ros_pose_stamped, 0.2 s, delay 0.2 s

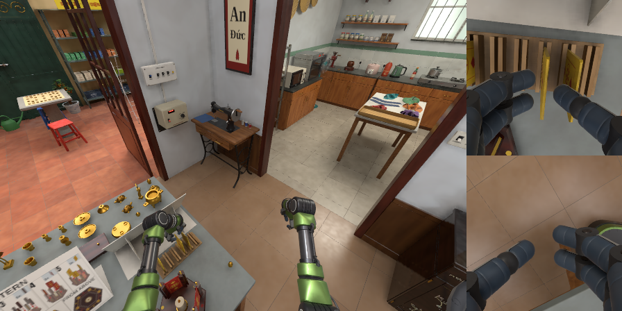R 594 -339 1028, 2 -14 -99, -97 -23 1, 16, tips 0 -17 145, 12 16 147, -12 16 147. L 626 224 961, 9 11 -99, 65 -76 -3, 16, tips 0 17 145, 12 -16 147, -12 -16 147. Base. Head -6 38. Camera 120 -10 1841, 78 -9 -61, -11 -99 0
right_pose: {position: {x: 0.5936, y: -0.3389, z: 1.0280}, orientation: {x: 0.782, y: -0.619, z: 0.053, w: 0.047}}
right_gripper: {position: 0.0157}
right_thumb: {thumb_x: 0.0000, thumb_y: -0.0171, thumb_z: 0.1455}
right_index: {index_x: 0.0115, index_y: 0.0159, index_z: 0.1465}
right_middle: {middle_x: -0.0115, middle_y: 0.0155, middle_z: 0.1466}
left_pose: {position: {x: 0.6261, y: 0.2236, z: 0.9613}, orientation: {x: -0.936, y: -0.345, z: -0.061, w: 0.036}}
left_gripper: {position: 0.0157}
left_thumb: {thumb_x: 0.0000, thumb_y: 0.0166, thumb_z: 0.1453}
left_index: {index_x: 0.0115, index_y: -0.0161, index_z: 0.1470}
left_middle: {middle_x: -0.0115, middle_y: -0.0162, middle_z: 0.1469}
base: {forward: 0.0000, left: 0.0000, turn_left: 0.000}
head: {pan: -0.110, tilt: 0.660}

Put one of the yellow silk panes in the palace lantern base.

right_pose: {position: {x: 0.5938, y: -0.3389, z: 1.0278}, orientation: {x: 0.782, y: -0.619, z: 0.053, w: 0.047}}
right_gripper: {position: 0.0158}
right_thumb: {thumb_x: 0.0000, thumb_y: -0.0171, thumb_z: 0.1454}
right_index: {index_x: 0.0115, index_y: 0.0161, index_z: 0.1466}
right_middle: {middle_x: -0.0115, middle_y: 0.0156, middle_z: 0.1465}
left_pose: {position: {x: 0.6271, y: 0.2225, z: 0.9307}, orientation: {x: -0.936, y: -0.344, z: -0.062, w: 0.038}}
left_gripper: {position: 0.0158}
left_index: {index_x: 0.0115, index_y: -0.0162, index_z: 0.1470}
left_middle: {middle_x: -0.0115, middle_y: -0.0164, middle_z: 0.1469}
